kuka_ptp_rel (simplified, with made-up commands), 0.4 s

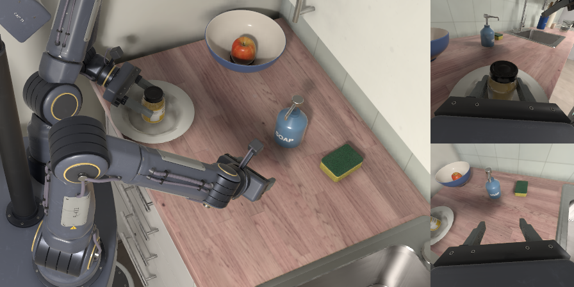R joints -64 17 -65 118 63 33 89, 481 -88 176, 54 54 -64, 68 -73 -5, 76. L joints 26 24 -45 148 83 79 -5, 310 247 54, 79 -53 -32, -56 -83 0, 59. Torso joints 523. Camera 98 -969 1445, 19 60 -78, 98 -20 9

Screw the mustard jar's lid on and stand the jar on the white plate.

L: PTP_REL {A1 0.35, A2 0.71, A3 0.27, A4 0.02, A5 0.24, A6 0.47, A7 -0.59}
L: GRIP(87.5)
